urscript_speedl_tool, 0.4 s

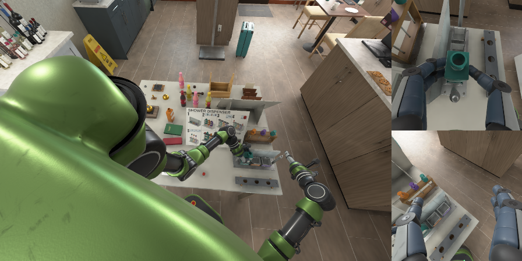R 521 701 229, 57 64 51, 66 1 -75, 126, tips 0 -75 146, 12 74 147, -12 74 147. L 332 874 340, 70 71 -3, -6 1 -100, 33, tips 0 26 144, 12 -25 145, -12 -24 145. Base. Camera 1009, 0 86 52, 100 0 0

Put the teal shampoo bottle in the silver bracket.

speedl(in_tool([0.001, 0.000, 0.003, 0.00, 0.00, 0.00]), a=5) # right
rq_move(0) # right
set_thumb([0.000, 0.000, 0.000]) # right
set_index([0.000, 0.000, 0.000]) # right
set_middle([0.000, 0.000, 0.000]) # right
speedl(in_tool([0.009, -0.001, -0.008, 0.00, 0.00, 0.00]), a=5) # left
rq_move(182) # left
set_thumb([0.000, 0.089, 0.038]) # left
set_index([0.000, -0.068, 0.023]) # left
set_middle([0.000, -0.069, 0.023]) # left
set_base([0.000, 0.000, 0.000])
